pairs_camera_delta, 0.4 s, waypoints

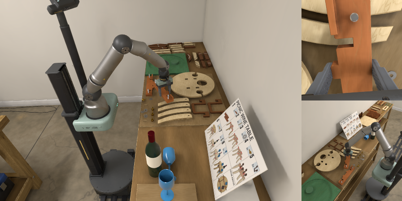R 102 -54 1434, 8 78 62, -92 29 -25, 61. Base. Camera 929, -8 -78 -62

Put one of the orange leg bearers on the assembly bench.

position x=+37 y=+67 z=-114 rotation rx=-2.1 ry=-20.3 rz=-15.5 grip=-10 | base forward=+0 left=+0 turn_left=+0.0
